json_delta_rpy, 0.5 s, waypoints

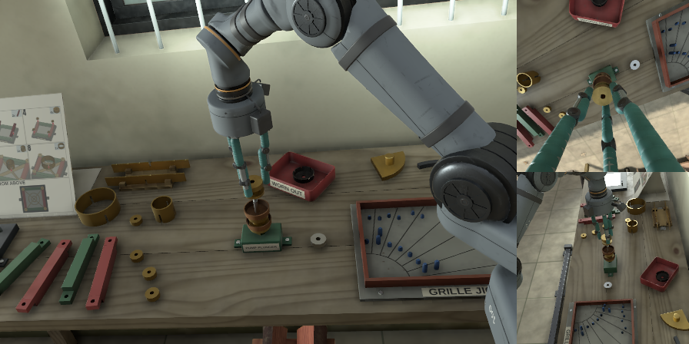R 504 -396 996, -1 -1 -100, -95 -31 1, 40. Camera 349 396 1626, 14 -79 -60, -99 -7 -13

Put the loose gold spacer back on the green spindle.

{"arm": {"position": {"x": 0.7, "y": 0.3, "z": -4.1}, "rotation": {"roll": 0.3, "pitch": -0.4, "yaw": 0.4}, "grip": 0.28}}
